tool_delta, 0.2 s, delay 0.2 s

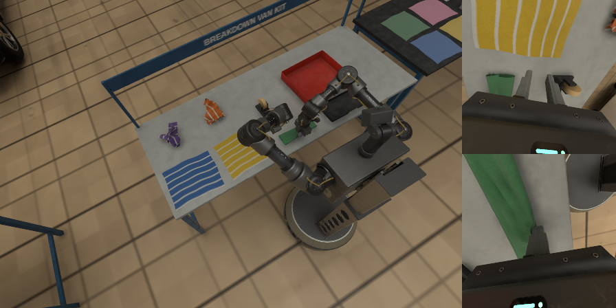R 325 1380 812, 0 100 -1, 45 0 -89, 0. L 113 1261 805, -19 93 32, -46 -37 81, 28. Base. Camera 1407, -8 89 45, 100 9 0

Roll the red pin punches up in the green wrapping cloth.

R500492499500500500500 L500500500 B500500500
